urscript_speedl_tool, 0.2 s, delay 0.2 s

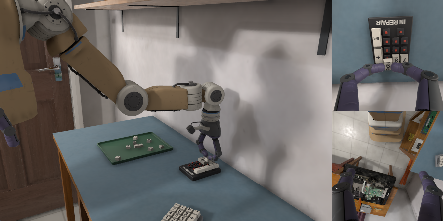R -291 178 355, 0 100 0, 72 0 69, 126, tips 0 -74 146, 0 74 147. L 147 467 887, 0 100 0, -49 0 87, 9, tips 0 13 130, 0 -13 131. Base. Camera 514, 0 31 95, 100 0 0

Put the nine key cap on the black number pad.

speedl(in_tool([0.000, 0.000, 0.000, 0.00, 0.00, 0.00]), a=5) # right
rq_move(0) # right
set_thumb([0.000, 0.000, 0.000]) # right
set_index([0.000, 0.000, 0.000]) # right
speedl(in_tool([-0.004, 0.001, 0.024, 0.00, 0.00, 0.00]), a=5) # left
rq_move(255) # left
set_thumb([0.000, 0.000, 0.000]) # left
set_index([0.000, 0.000, 0.000]) # left
set_base([0.000, 0.000, 0.00])
